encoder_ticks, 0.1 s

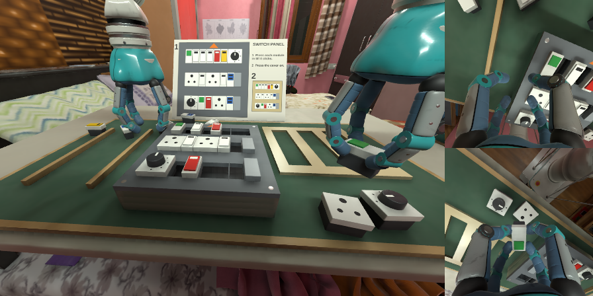R joints 90 45 -77 119 93 -84 2, 362 -103 116, 1 0 -100, 0 100 0, 29, tips 0 -21 122, 22 0 122, 0 22 122, -21 0 122. L joints 99 64 -100 113 -81 69 50, 425 238 95, -1 1 -100, 97 -26 -1, 45, tips 0 29 123, 29 0 123, 0 -29 123, -29 0 123. Torso joints 393. Camera 165 21 209, 84 21 -50, 24 -97 0
3071,2562,1171,3403,3104,1092,2074,29,0,-21,122,22,0,122,0,22,122,-21,0,122,3173,2779,911,3338,1132,2830,2612,45,0,29,123,29,0,123,0,-29,123,-29,0,123,393

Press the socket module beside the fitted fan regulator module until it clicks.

3104,2431,1171,3321,3104,1084,2223,14,0,-12,118,7,0,116,0,7,116,-7,0,116,3135,2852,926,3302,1136,2845,2233,45,0,29,123,29,0,123,0,-29,123,-30,0,123,393
